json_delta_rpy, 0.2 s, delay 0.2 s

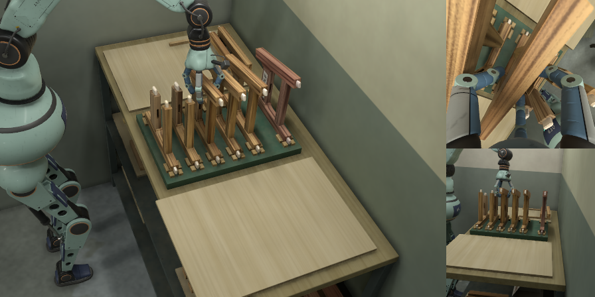R 478 -268 227, 0 -24 -97, -100 0 0, 62, tips 0 -39 146, 33 19 147, -34 20 146. Base. Camera -32 -1434 1315, 32 62 -72, 92 -39 7

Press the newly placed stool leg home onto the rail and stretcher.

{"arm": {"position": {"x": 2.1, "y": -4.8, "z": -18.0}, "grip": 0.44}}
